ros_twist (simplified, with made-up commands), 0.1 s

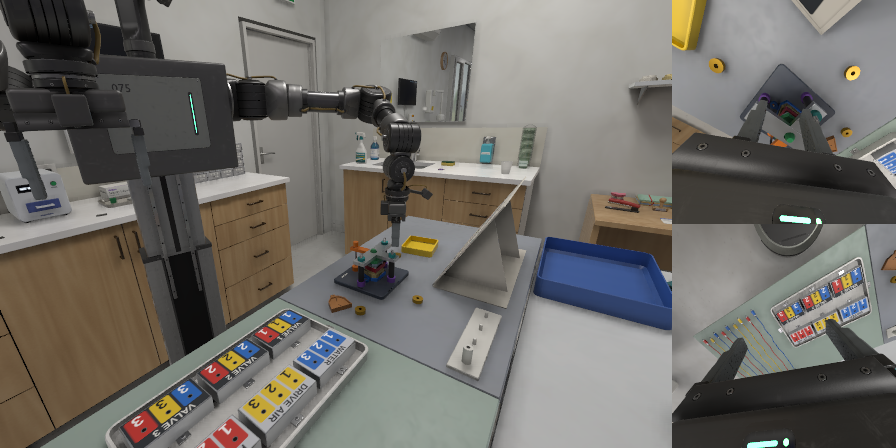R 460 -141 387, 0 0 -100, 0 100 0, 110. L 438 507 122, 0 0 -100, 69 -72 0, 46. Camera 1003 -117 465, -76 55 -33, 60 80 -3

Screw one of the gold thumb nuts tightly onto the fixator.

right_twist: {linear: {x: 0.000, y: 0.000, z: 0.000}, angular: {x: 0.00, y: 0.00, z: 0.00}}
right_gripper: {position: 0.110}
left_twist: {linear: {x: -0.085, y: 0.176, z: -0.085}, angular: {x: -0.01, y: 0.01, z: 1.27}}
left_gripper: {position: 0.046}
